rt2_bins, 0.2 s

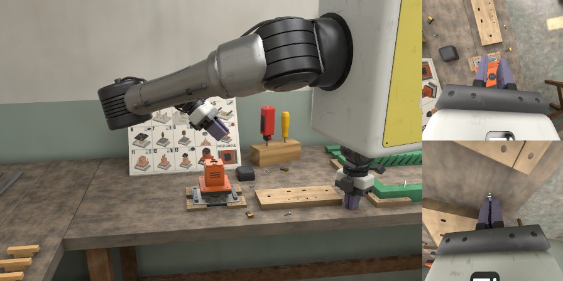R 291 -151 12, 0 0 -100, -95 -31 0, 2. L 491 191 219, -40 -58 -71, -83 56 0, 20. Base. Camera -525 550 564, 90 -29 -32, -31 -95 -2

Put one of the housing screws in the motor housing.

0 128 128 133 128 127 130 255 127 127 125 128 128 128 200 128 128 128
